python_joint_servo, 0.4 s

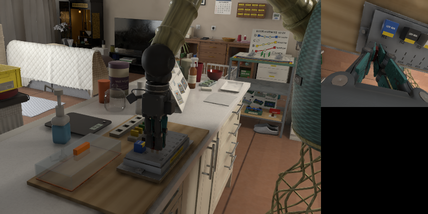R joints 131 -16 39 95 -31 -42 80, 642 234 109, 0 0 -100, -32 -95 0, 8. Torso joints 682. Base. Camera 566 990 472, 8 -94 -32, -99 -10 4
arm.servo_j([2.280, -0.277, 0.682, 1.650, -0.533, -0.726, 1.400])
arm.gripper.move(0.008)
torso.move(0.682)
base.move(0.000, 0.000, 0.000)

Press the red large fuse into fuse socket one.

arm.servo_j([2.263, -0.274, 0.682, 1.649, -0.557, -0.721, 1.415])
arm.gripper.move(0.000)
